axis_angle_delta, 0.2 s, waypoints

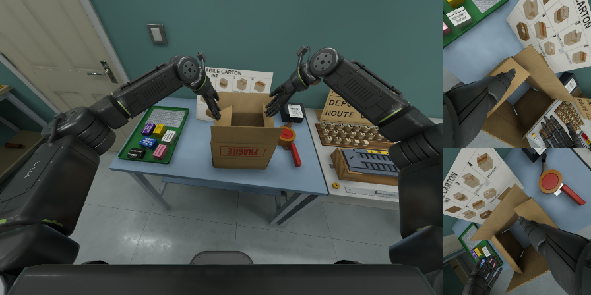R 613 -141 1203, 11 96 -27, 23 -29 -93, 25, tips 47 87 62, 23 121 81, 4 129 86, -15 122 82, -33 103 71. L 618 -35 1180, 4 -95 -30, -26 -30 92, 25, tips 47 -87 62, 23 -120 81, 4 -128 85, -15 -122 82, -34 -103 72. Base. Head 0 52. Camera 130 -2 1528, 61 0 -79, 0 -100 0

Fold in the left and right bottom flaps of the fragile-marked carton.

right position: 0.0 0.7 -5.8; rotation: -0.90 -0.11 -0.43 1.0; gripper: 2.4; thumb: 0.0 0.0 0.0; index: 0.0 -0.1 0.0; middle: 0.0 0.0 0.0; ring: 0.0 0.0 0.0; little: 0.0 0.0 0.0
left position: 0.0 -2.7 -3.9; rotation: 0.97 -0.17 0.16 0.5; gripper: 2.4; thumb: 0.0 0.0 0.0; index: 0.0 0.0 0.0; middle: 0.0 0.0 0.0; ring: 0.0 0.1 0.1
base: -0.1 0.0 0.0
head: 0.1 0.0
